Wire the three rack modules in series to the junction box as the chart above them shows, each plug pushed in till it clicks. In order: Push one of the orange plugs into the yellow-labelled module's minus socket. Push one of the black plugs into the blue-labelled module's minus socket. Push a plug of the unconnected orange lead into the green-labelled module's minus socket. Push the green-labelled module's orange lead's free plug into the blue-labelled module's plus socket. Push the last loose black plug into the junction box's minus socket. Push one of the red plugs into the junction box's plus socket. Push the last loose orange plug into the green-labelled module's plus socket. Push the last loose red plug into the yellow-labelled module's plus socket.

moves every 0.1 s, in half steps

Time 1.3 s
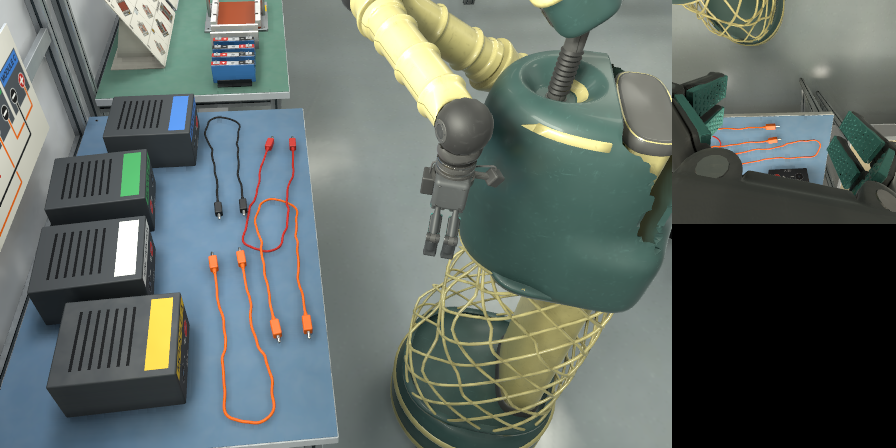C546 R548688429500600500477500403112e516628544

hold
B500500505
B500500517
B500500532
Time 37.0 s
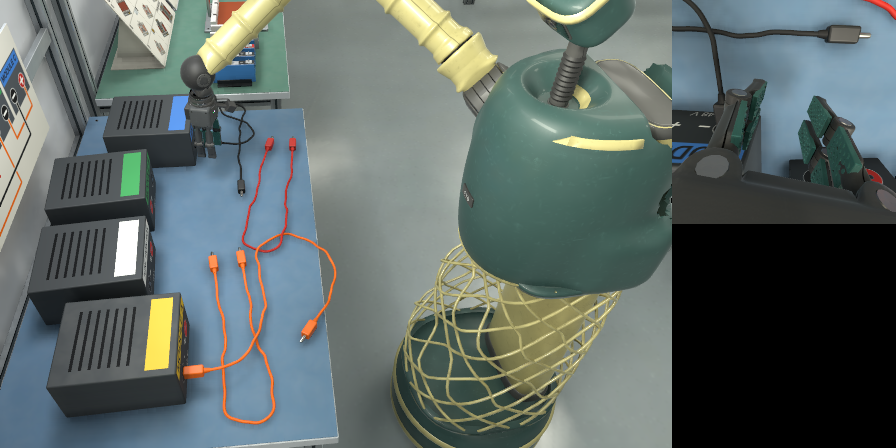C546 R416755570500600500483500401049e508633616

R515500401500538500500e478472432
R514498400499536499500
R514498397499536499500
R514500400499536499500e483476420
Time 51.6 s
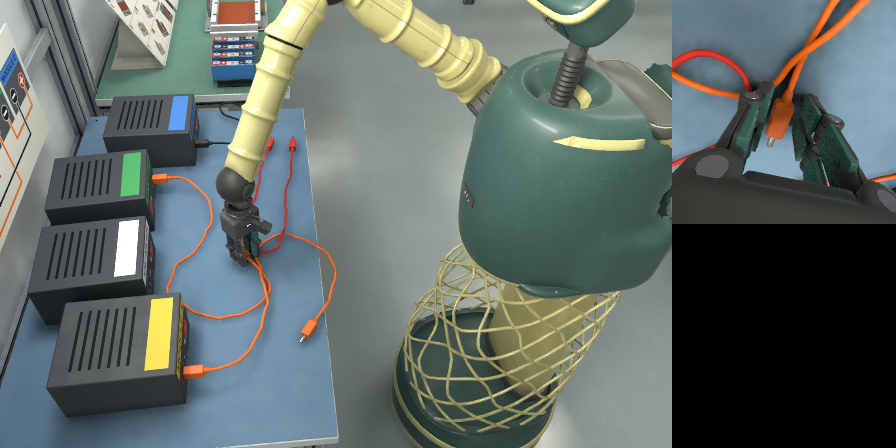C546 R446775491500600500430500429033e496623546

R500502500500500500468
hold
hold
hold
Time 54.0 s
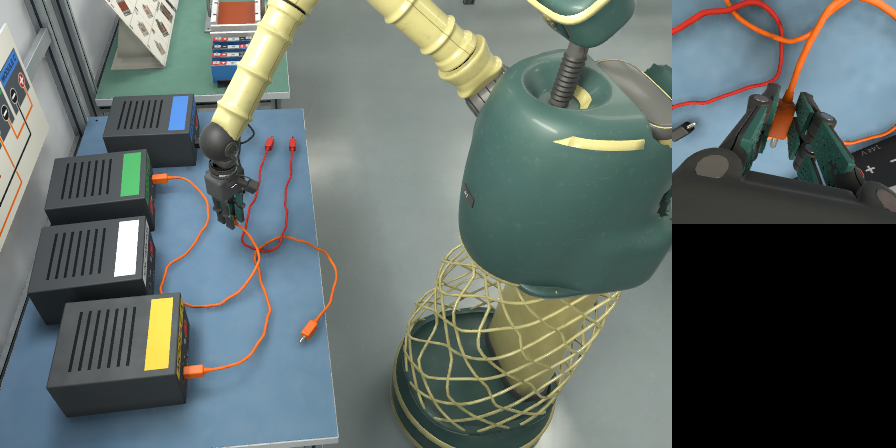C546 R438755503500600500437500422021e502616563

R441494581500484500500e487526572
R441498581501482501500e490528566
R442498583501482501500e491530564
R445498585501482501500e494530564
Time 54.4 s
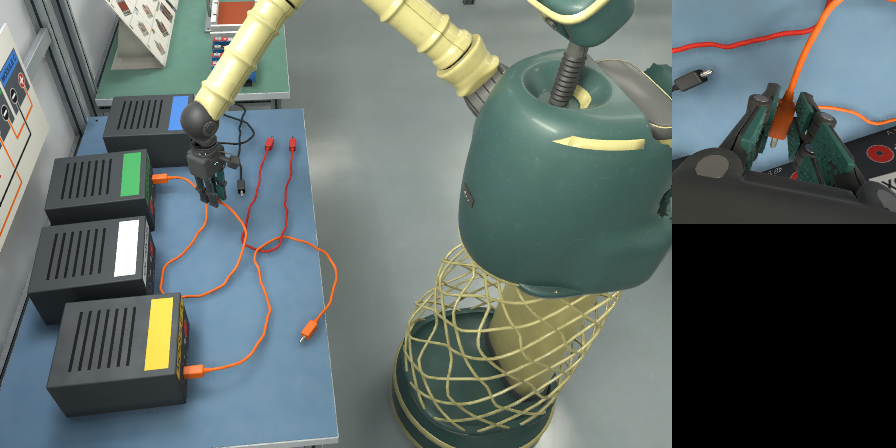C546 R425754521500600500448500415021e499622579

R451500591500484500500
R466500595500484500500
R480498597501482501500e514516571
R494498597501482501500
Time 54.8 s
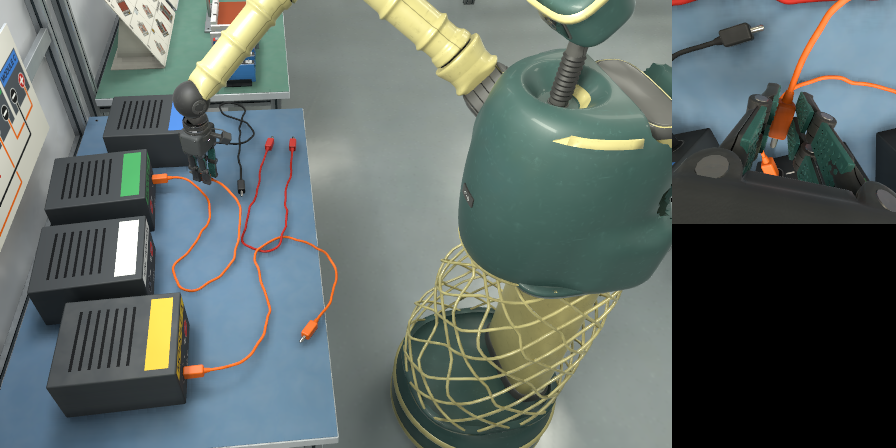C546 R416754545500600500461500408021e500628595

R504498597500482500500
R507498600501482501500e531510576
R509498601501482501500
R509500601500482500500
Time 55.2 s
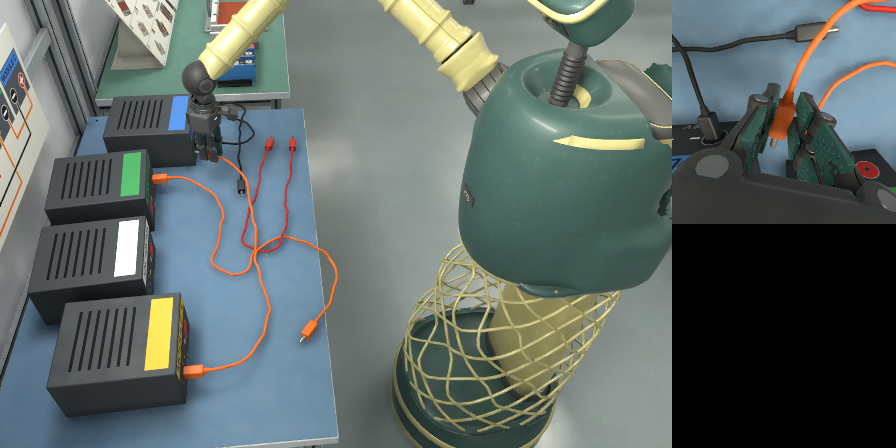C546 R418755567499600500474499403021e507630611

R507498600501484499500e534518567
R504498600501484499500e532522566
R504500600503482500500e532522563
R503498602501482501500e535522560
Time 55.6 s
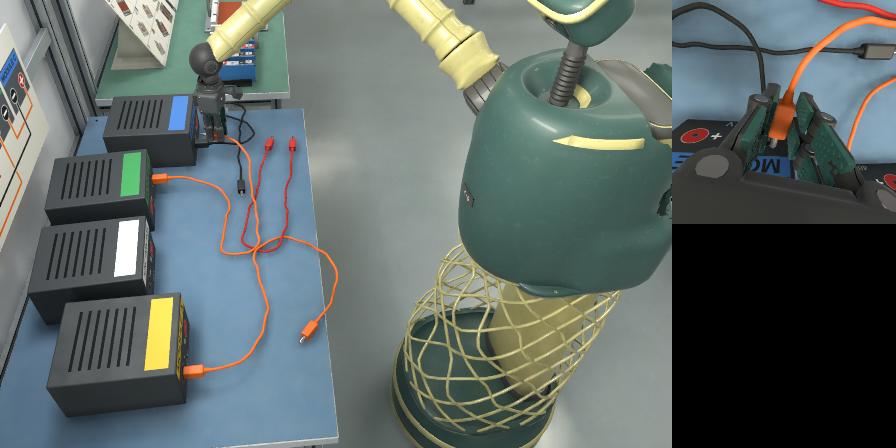C546 R419755590500600500487500401021e514635627

R502498600501482501500e535524557
R502502600501482499500e530528553
R500508599501484499500e527530548
R498526592501484501500e517538542
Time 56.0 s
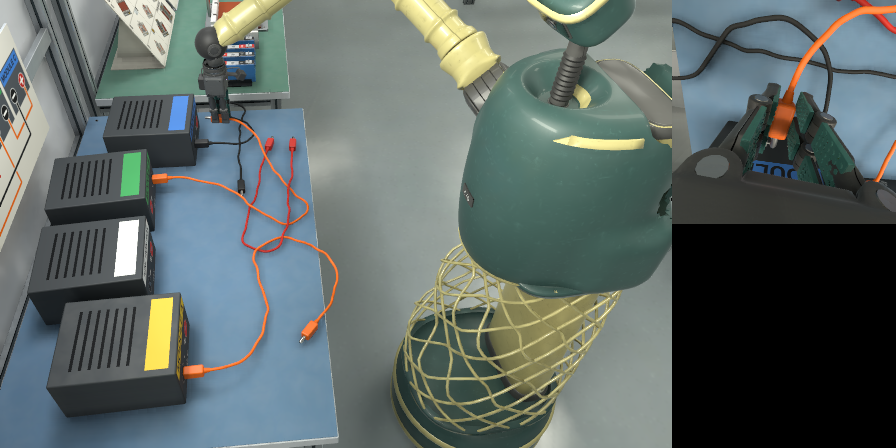C546 R419756609500600499499499400021e521641639

R493542580501482501500e505542531
R486548549501486501500e485538511
R480542520501490501500e479528497
R486522501e484516494
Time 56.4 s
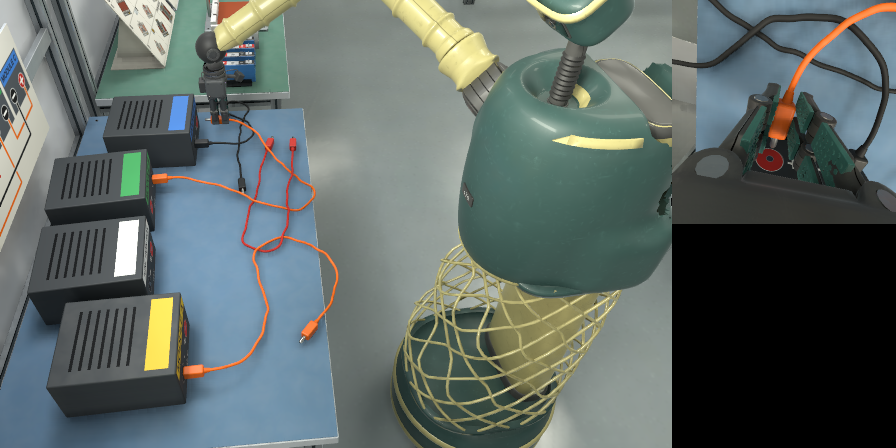C546 R415766622500600500510500401021e519649643

hold
R503496497
R501498499500500500500
R499500499
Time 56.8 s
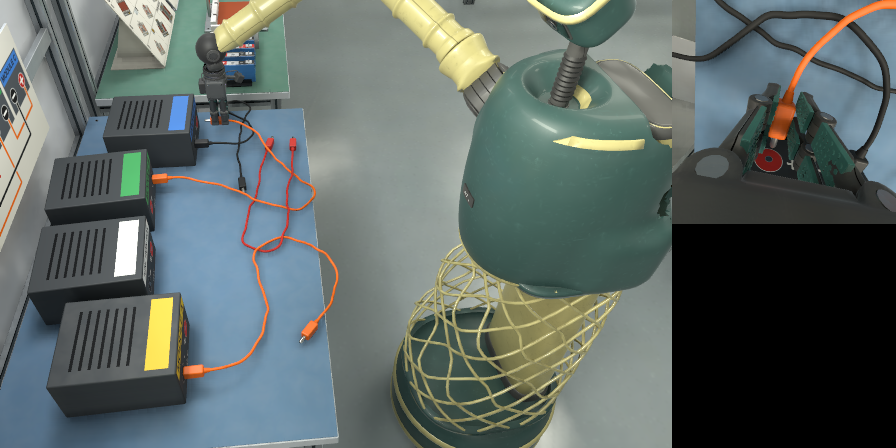C546 R415766621500600500510500401021e519650643

R497500497
R490496494
R481496494
R478498494
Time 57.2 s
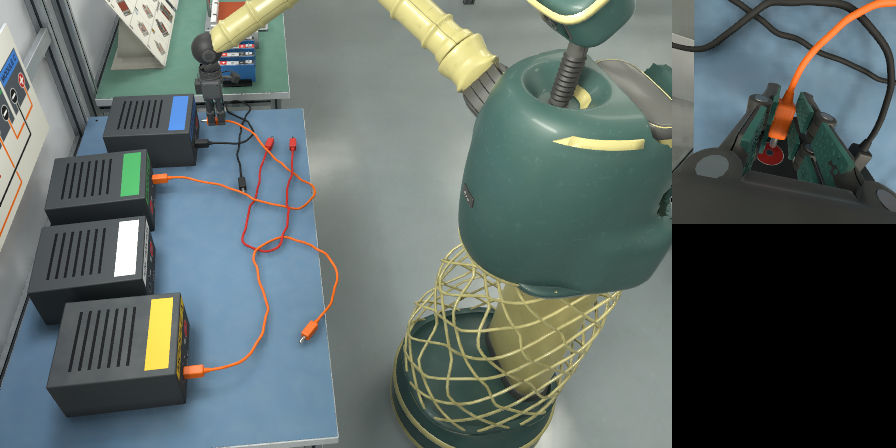C546 R413766621500600500510500401021e517651641

R481500497
R483498498
R484498497
R481498497
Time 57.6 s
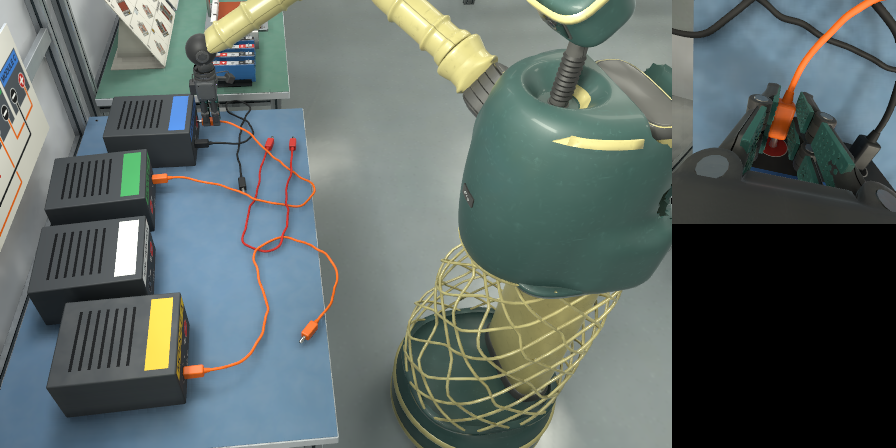C546 R409766620500600500510500401021e514652638

R477498496
R474496496
R476496494
R477496496
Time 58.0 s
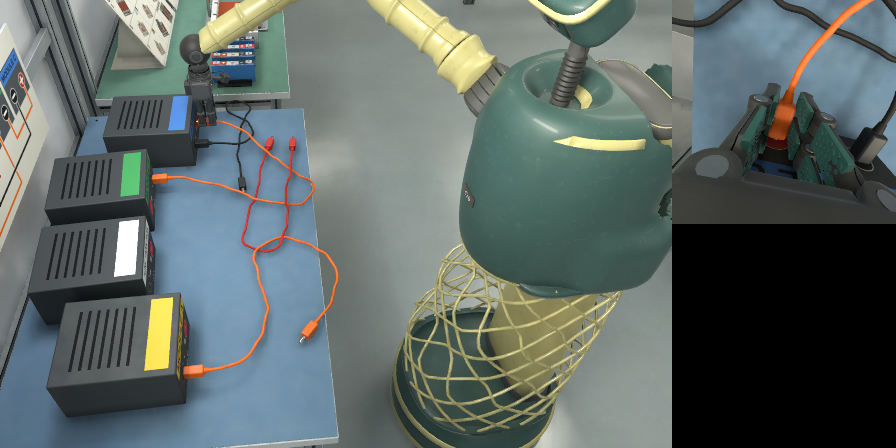C546 R406766620502600500510500401021e510653635

hold
R487498497
R487498497500500506500
R488498495
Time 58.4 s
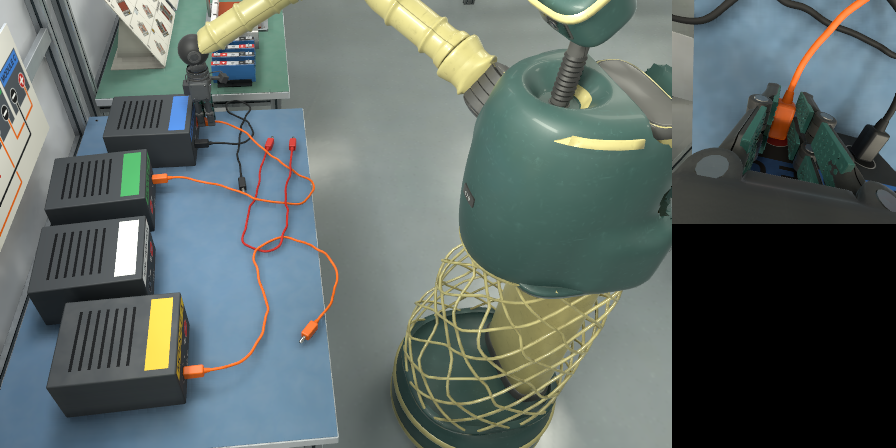C546 R405766620503600500509500400021e509653634

R494498498
R501500499
R503500497e511502515
hold
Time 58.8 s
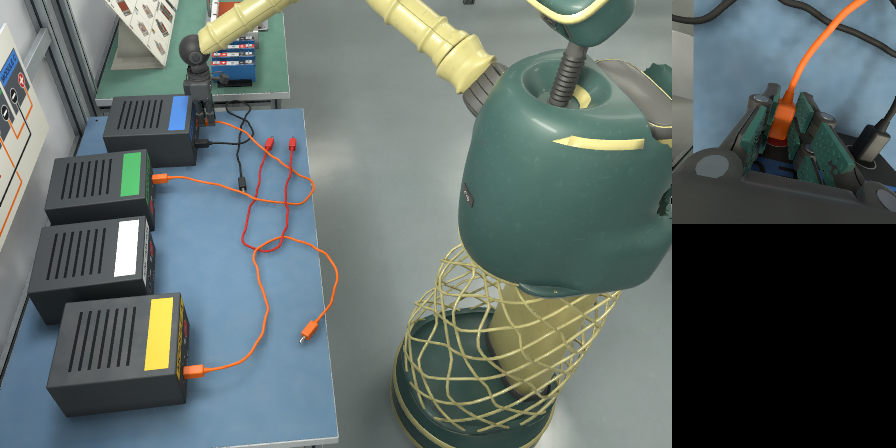C546 R405766620501600501509501400021e510653635

R501498499
hold
R501500499499500501522
hold
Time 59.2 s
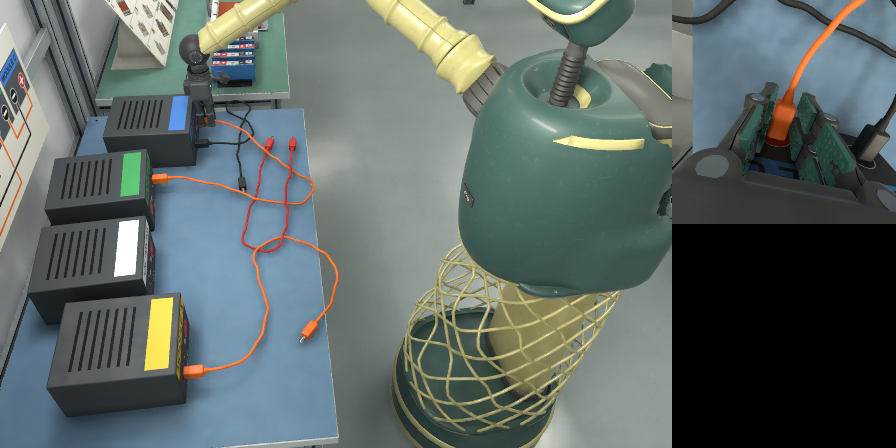C546 R405766620501600500509500400026e510653636

hold
hold
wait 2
R501498499
hold
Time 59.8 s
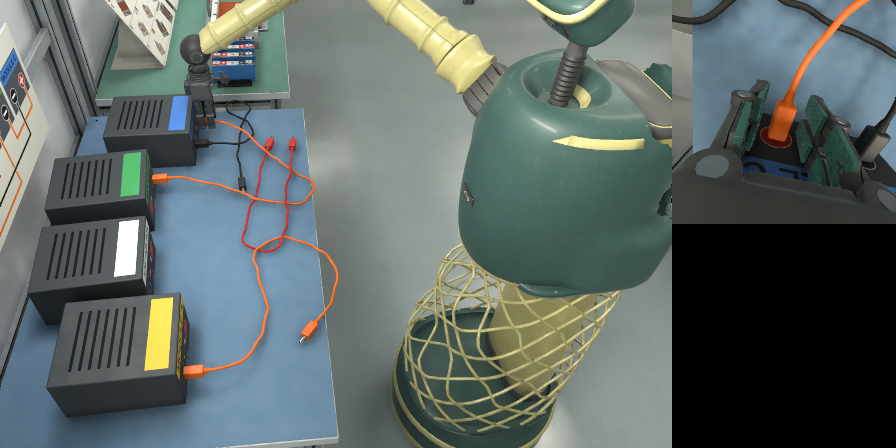C546 R405767620501600500509500400043e511653636

R500496494
hold
hold
hold
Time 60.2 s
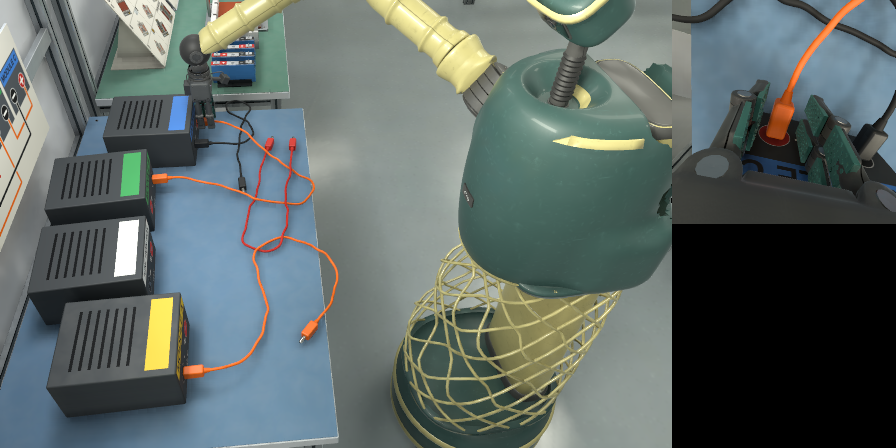C546 R405766619501600500509500400043e511653636

R506478500
R513456498500498500500
R527444484501494501500
R538448469501490501506
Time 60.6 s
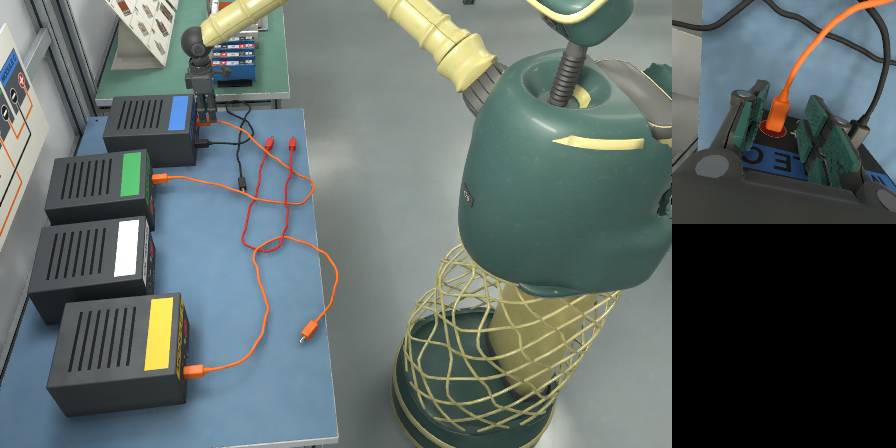C546 R407760619500600500510500401043e515648637

R533466460500480500500e526478513
R524488457499468499500e512494508
R519500455500464497500e503500503
R517498454501464499500
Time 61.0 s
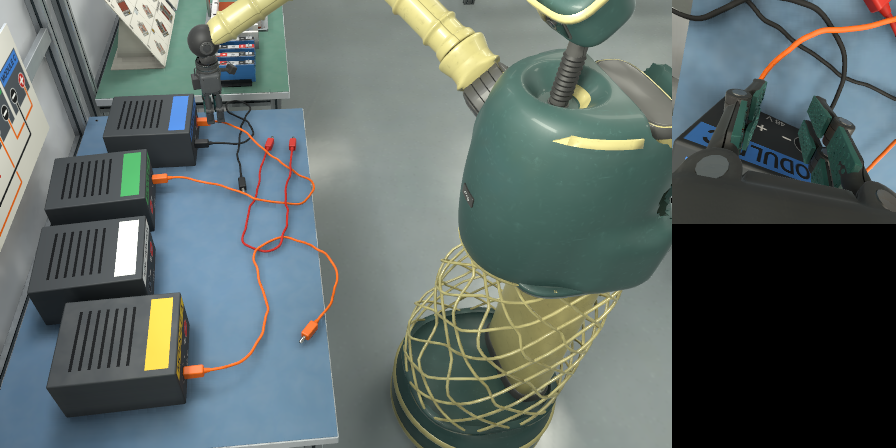C546 R414755611500600500529500404049e519645639

R520496456500464500500
R520498456500464500500
R517500454500464500500
R516500452500464500500
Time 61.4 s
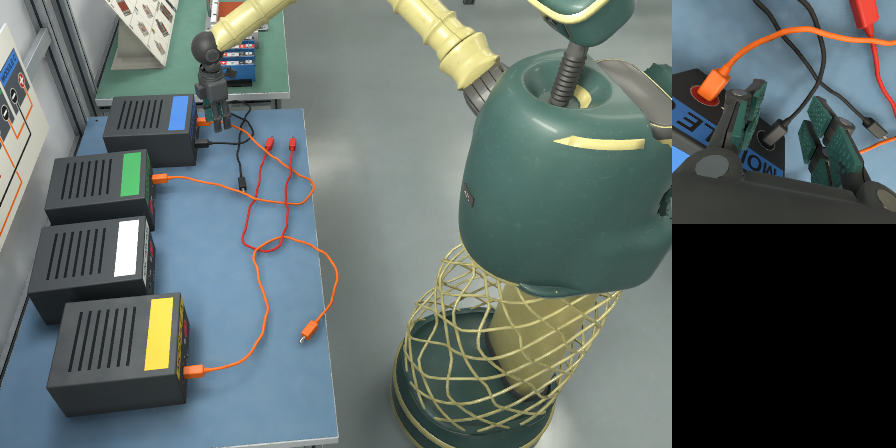C546 R418755601500600500554500416049e519644639

R517498454500464500500e499504501
R519498455500464500500
R519500455499464499500
R517500456499464499500
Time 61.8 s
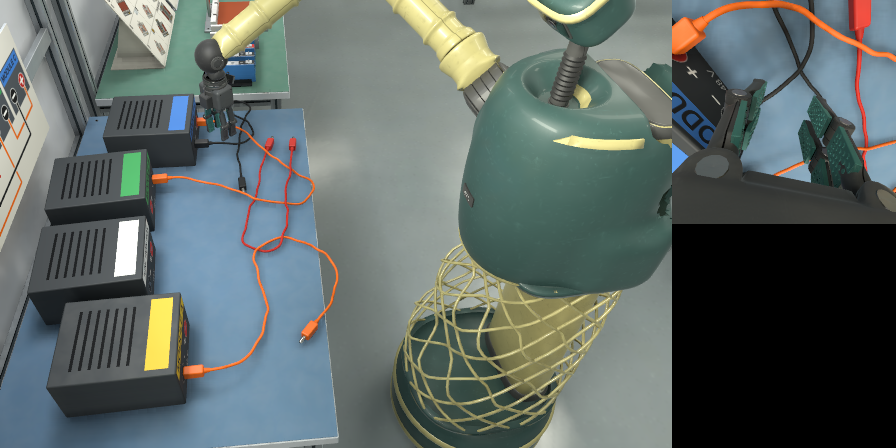C546 R422755590500600500577500436049e518644638

R519500455500464500500
R519498455500464500500
R519498455500464500500e494504498
R517500456500464500500
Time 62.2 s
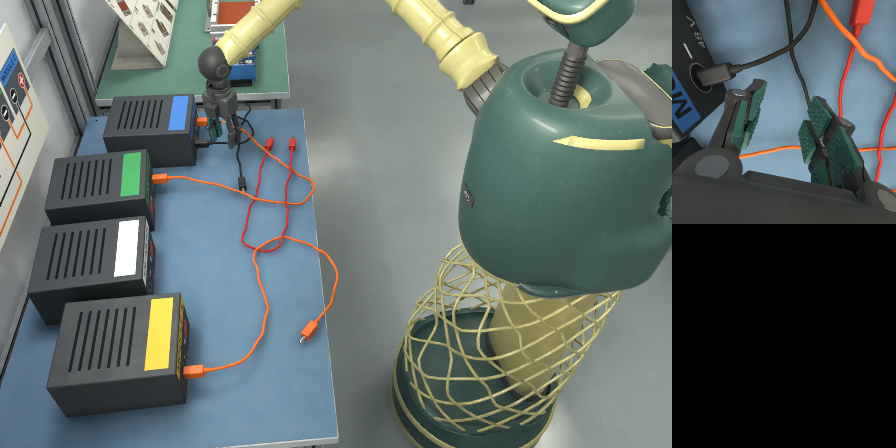C546 R426754580500600500592500460049e517644637

R517504456500464500500
R519504455500464500500
R519506455500464500500
R517508456500464500500e490508494
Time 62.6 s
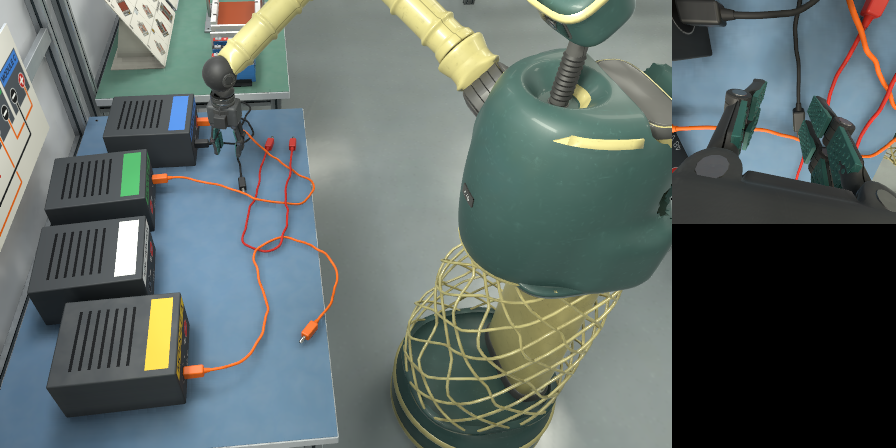C546 R429755572500600500599500484049e515643635

R517512456499464499500
R515514459499466499500
R514512467500472500500
R511510475500480500500
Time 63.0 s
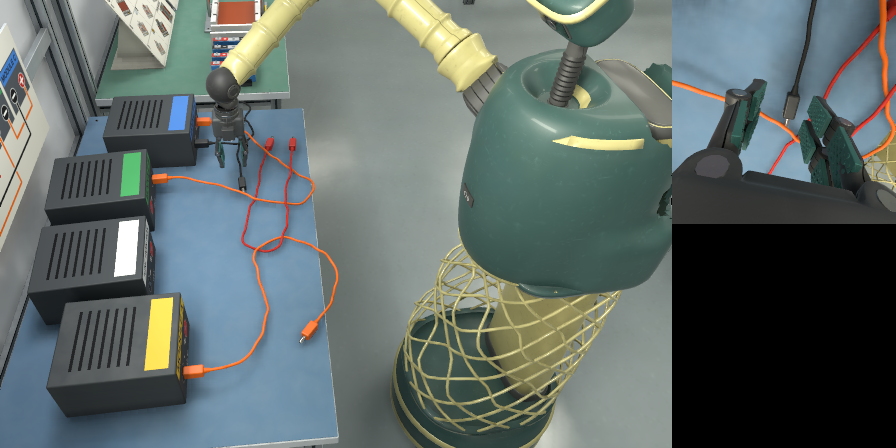C546 R433759563500600500599500512049e513645633

R505504488500490500500
hold
hold
R501498499
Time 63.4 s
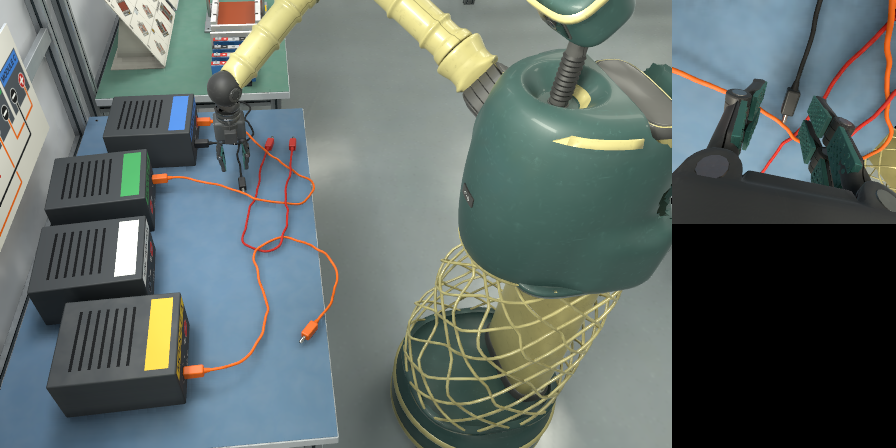C546 R433759561500600500599500517049e512645632

R504504498500498500486
R511538502e496516507
R520568507500496500500e491530510
R516560506
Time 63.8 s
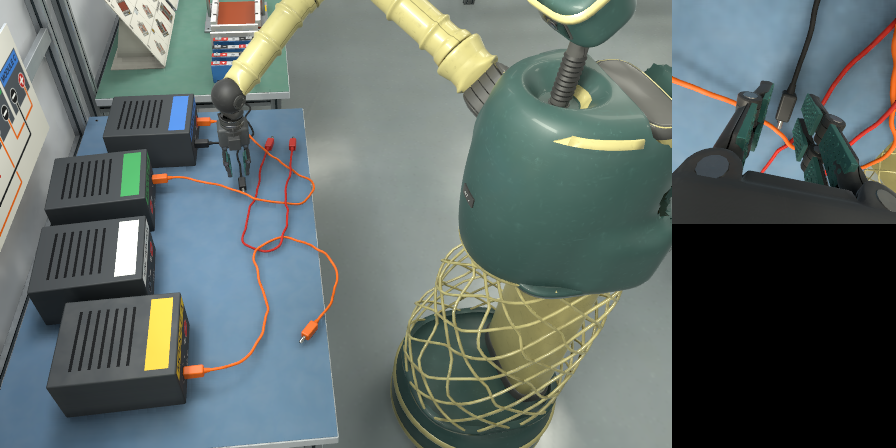C546 R436767562500600500598499519035e511648633

R507534501
R503524497
R501526499
R500524500
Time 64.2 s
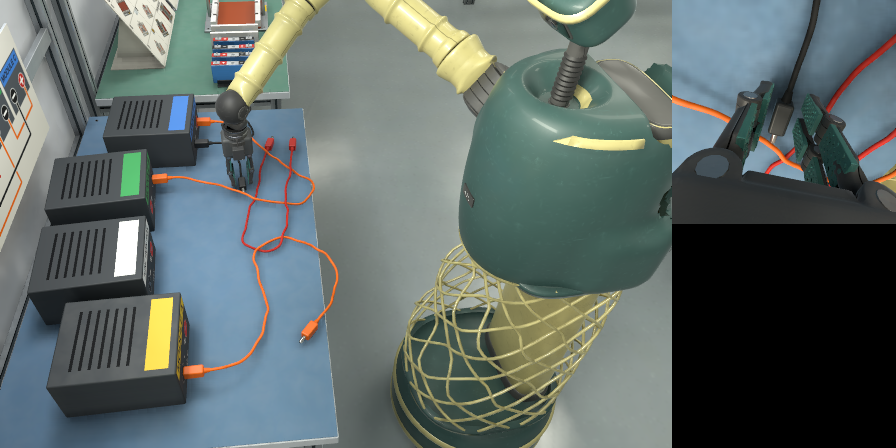C546 R437774562501600500598499519035e509651632

R500518500
hold
R501500499
R501498499500500500466
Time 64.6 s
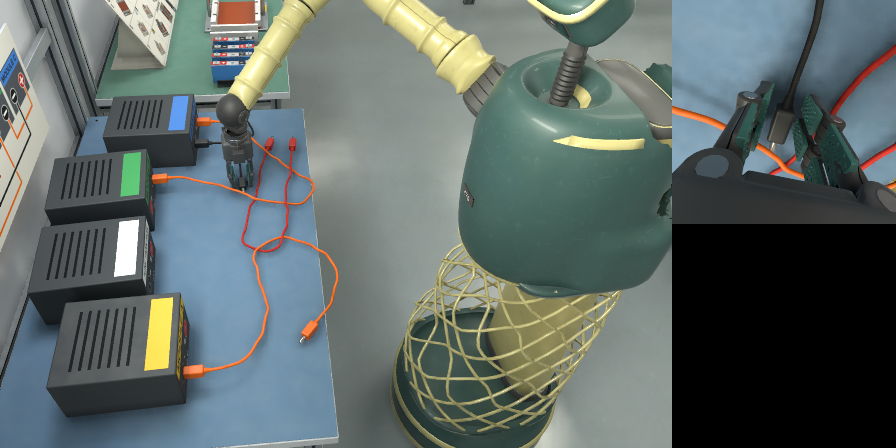C546 R437777562500600500598500519035e508651632

hold
hold
hold
R499496499
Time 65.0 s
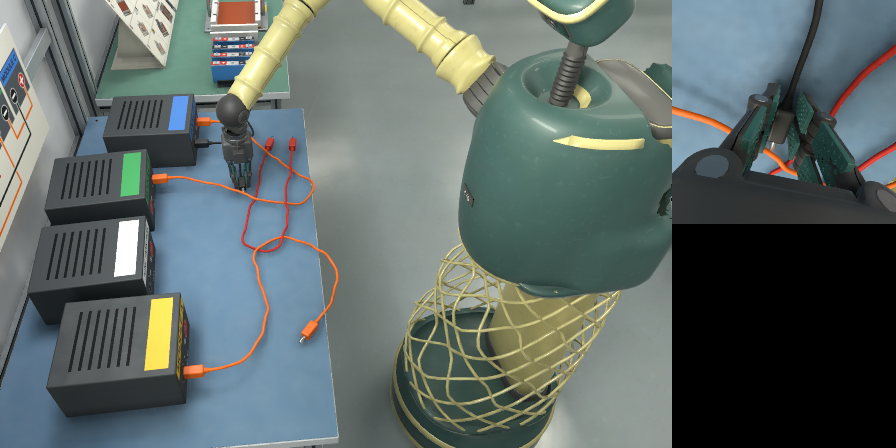C546 R437777562501600500598499519021e508652632

R500482500
R501462499e515488510
R501432499e526478515
R501414499e531470514
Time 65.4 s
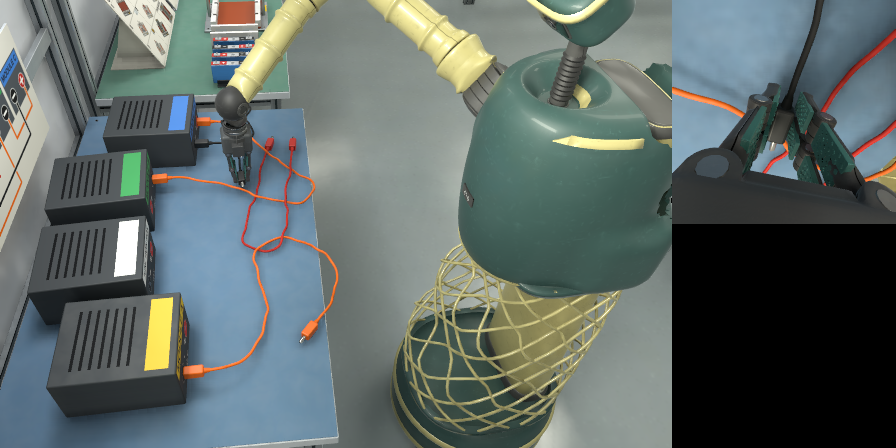C546 R437768562500600500598500519020e511649634

R501442499500500500500
R500480497
R499500499
hold
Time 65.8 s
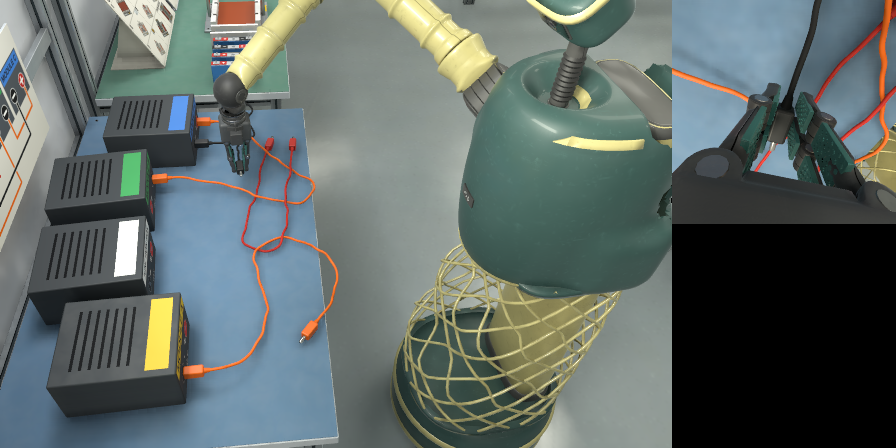C546 R437761562500600500598500519020e514646635

hold
hold
hold
R500500500
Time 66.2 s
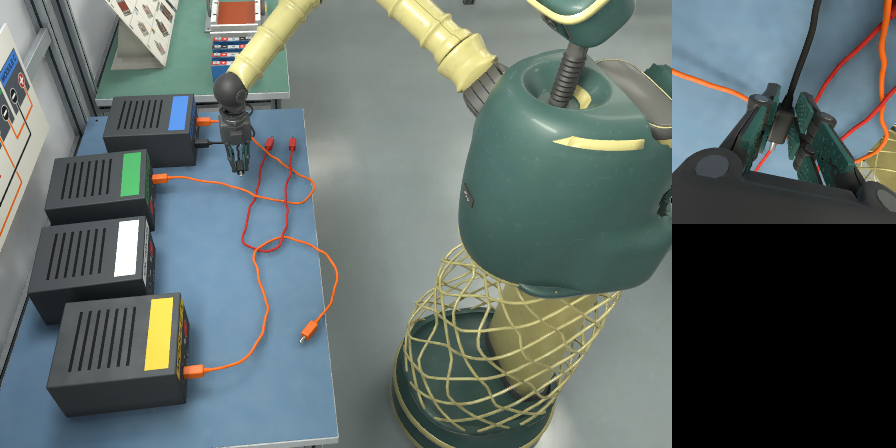C546 R437761562500600500598500519020e514646635

R501498501
hold
R501498499
hold
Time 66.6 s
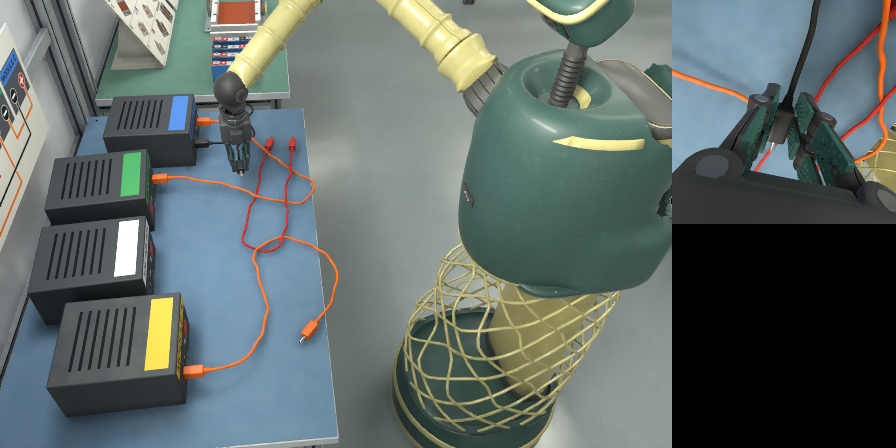C546 R437761562500600500598500519020e514646635

R498494490500504500500
R496486475500512500500
R492478452500522500500
R487472430500530500500
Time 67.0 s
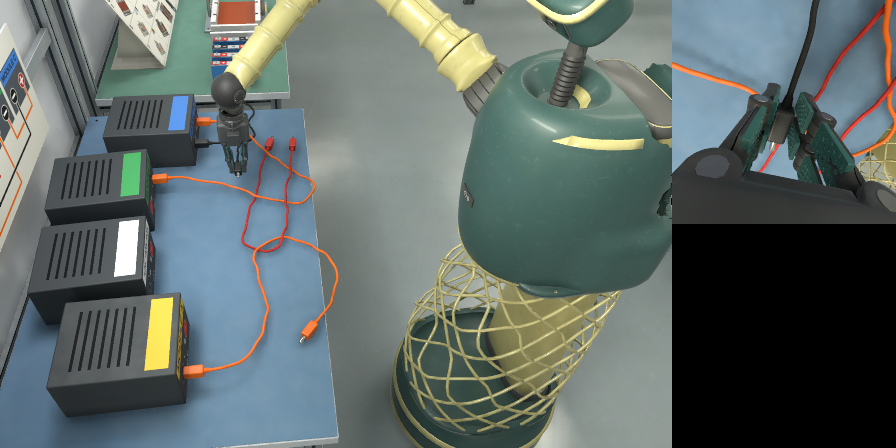C546 R436759559500600500599500513020e512643630

R484476419500536500500e465472434
R484486413500538500500e461478430
R484494413500538500500e462482426
R482496412500536500500e463482421
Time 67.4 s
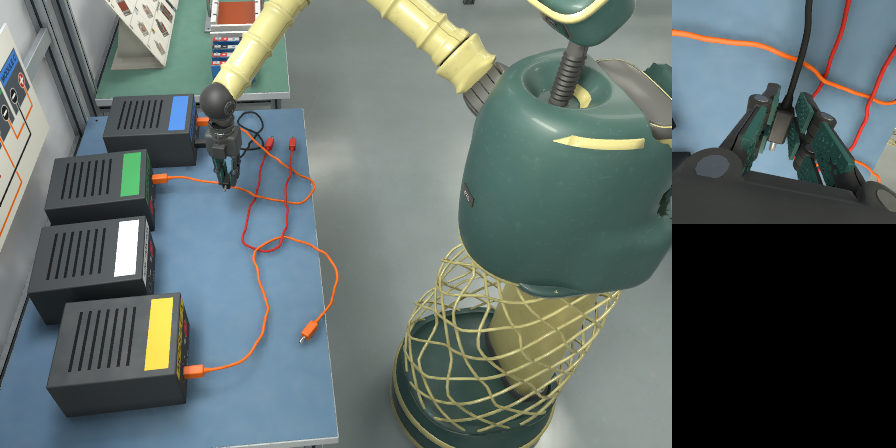C546 R432755539500600500598500482020e503638614

R483500410500536500500e464486420
R482498412499538501500e468486418
R482498412499538501500e471490418
R482498412499536501500e473492419
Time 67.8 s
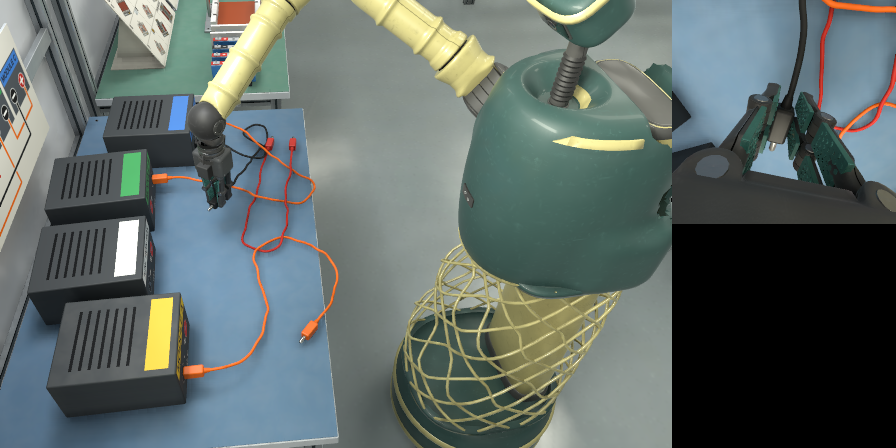C546 R428755522500600500591500458020e496635596

R482500412499536501500e475492416
R484500413500538500500e478496416
R484500413500538500500e480500418
R482498415499536501500
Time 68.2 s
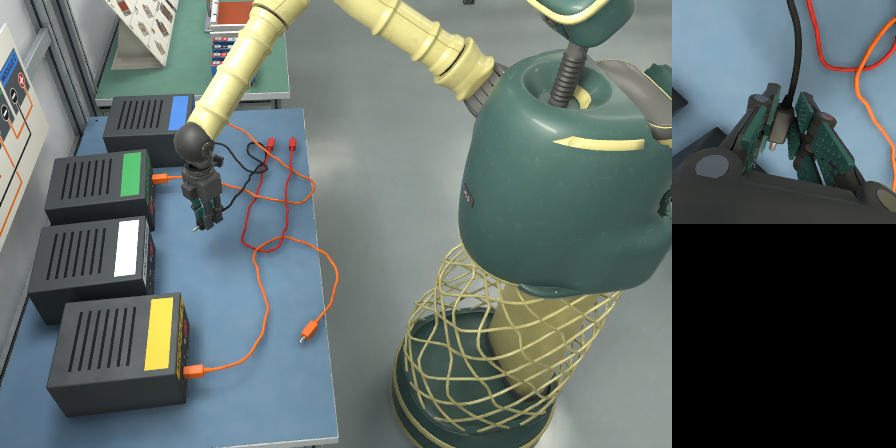C546 R424755500501600501573500431020e491634577

R481498413499536501500
R484500413499538501500
R484504413500538500500e487512419
R482510415500538500500
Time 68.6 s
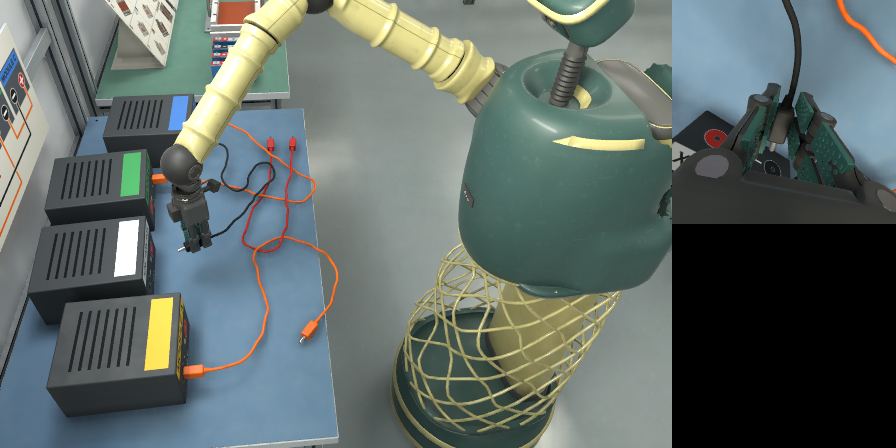C546 R420755484500600501553500415020e488635558

R480522420499538501500
R479538428499536501500
R478544446499532501500
R477544472499526501500
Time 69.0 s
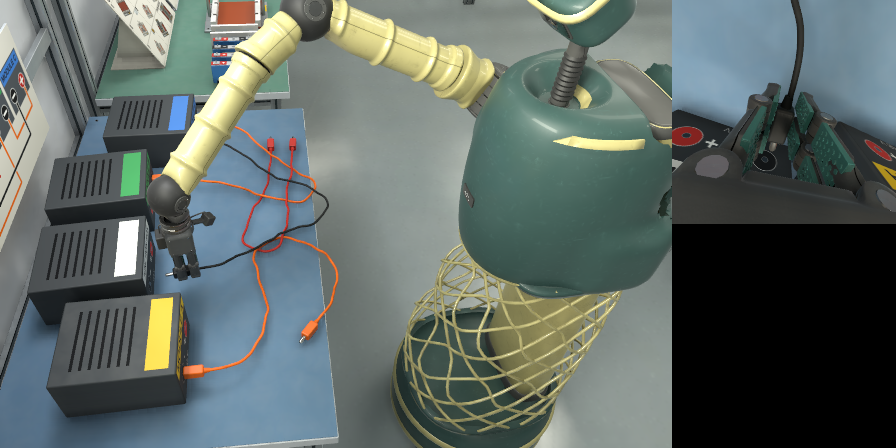C546 R416762467501600501528501404021e485642540

R481528491499516501500
R493512499
hold
hold
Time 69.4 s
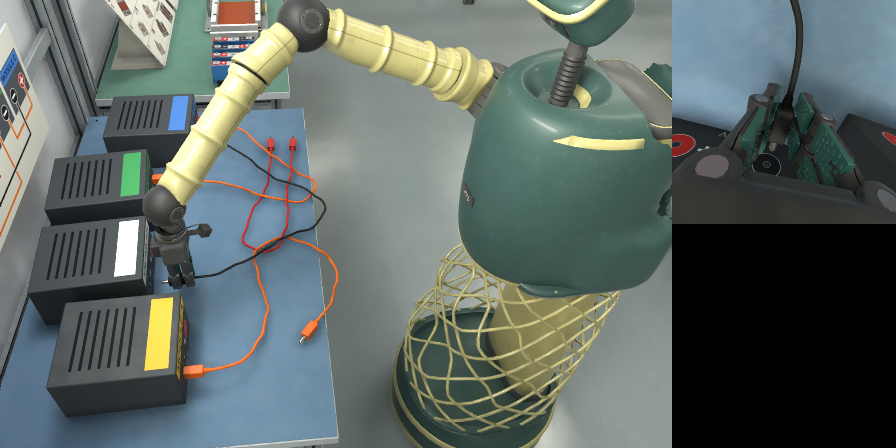C546 R413767465500600500518500402021e484645538

hold
R499500501
R497500503
R499500504
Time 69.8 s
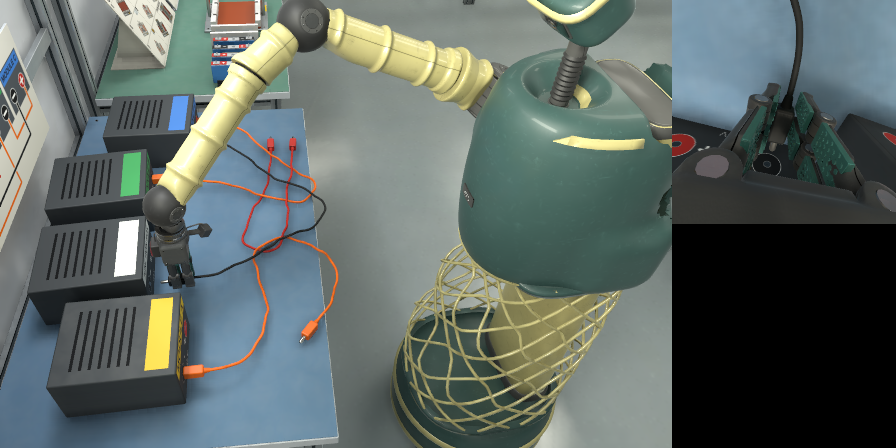C546 R413767465500600500518500402021e484645538

hold
hold
hold
hold
R490498494500502500500e494514500
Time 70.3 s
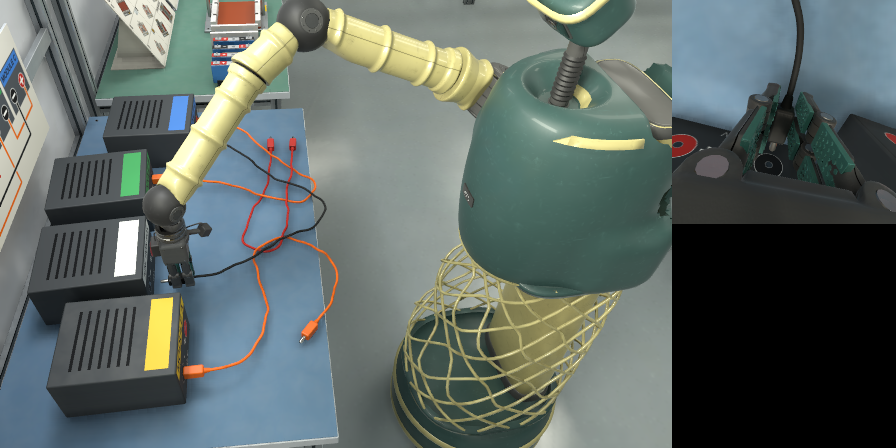C546 R412767465500600500518500402021e484645538

R478498489e491522495
R475500492e492520491
R481498494
R484498497
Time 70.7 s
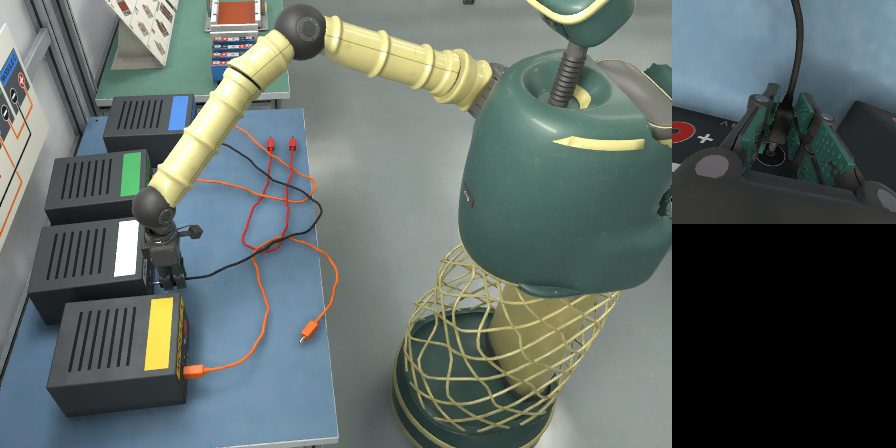C546 R407767463500600500517500402021e482649537

R484498497
R481500497
R478500494
R476500494
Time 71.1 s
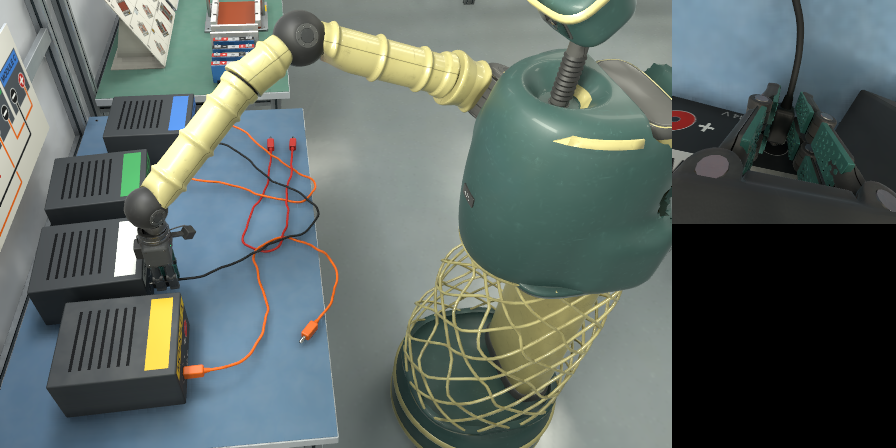C546 R404767463500600500517500401021e482652535

R477500496
R480500496
hold
hold
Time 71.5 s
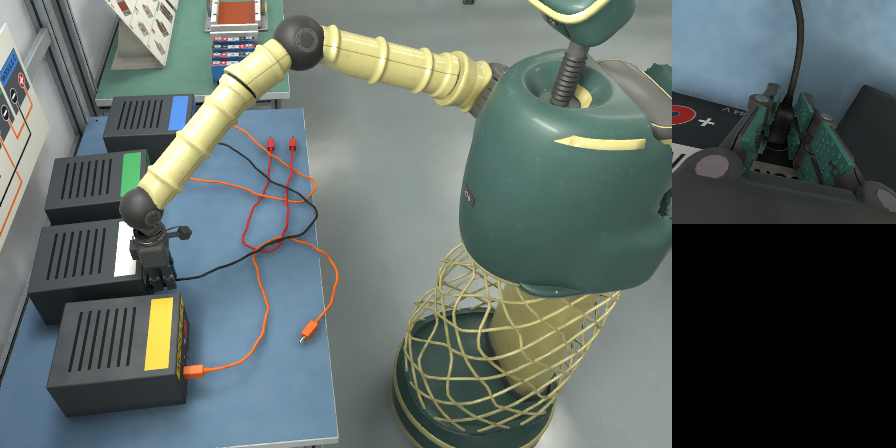C546 R402767462501600501517500401020e481654534

R496500499
R503500500
R506500500
hold
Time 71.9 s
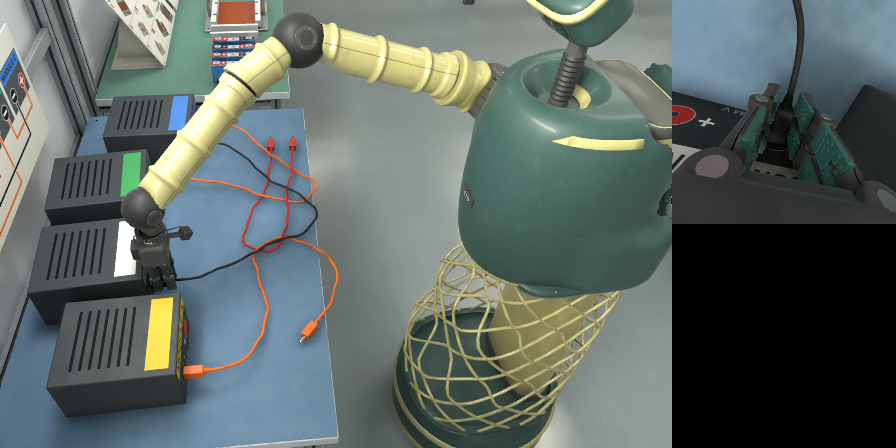C546 R402767462500600500517500401020e481653534

hold
R504500498500500500522
hold
hold
hold
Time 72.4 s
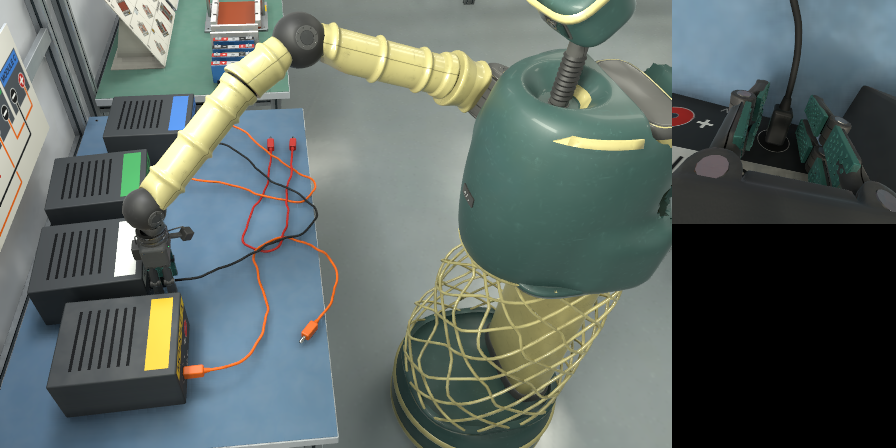C546 R403767462500600500517500401043e482653534

hold
R500500503
hold
R501498499
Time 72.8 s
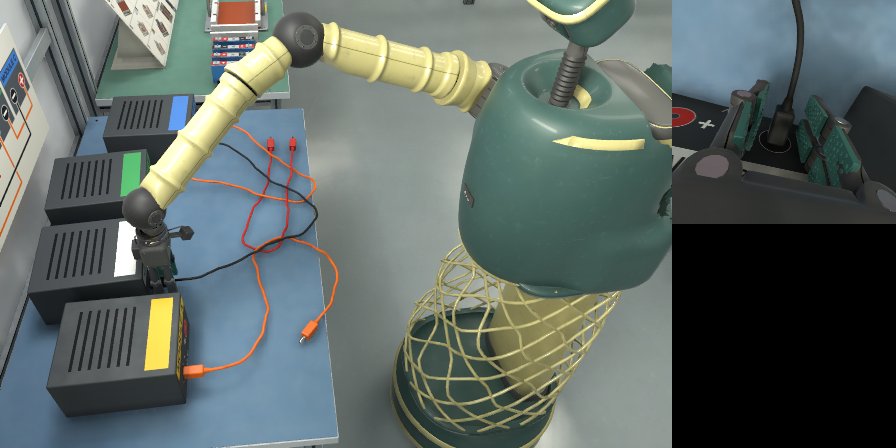C546 R403767463500600500517500401043e482653534

hold
hold
R500500500
R501488501
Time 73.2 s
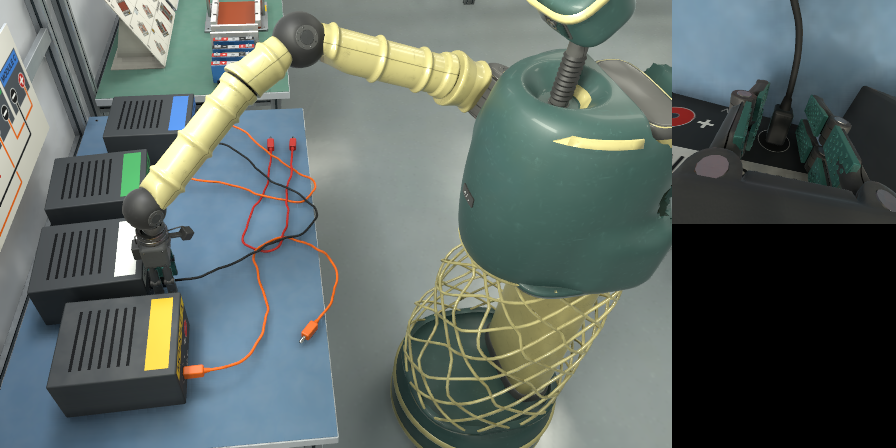C546 R403767462500600500517500401043e482653534

R507466501
R519450514500502500500
R536446538500506500500e518442546
R543460563500514500506
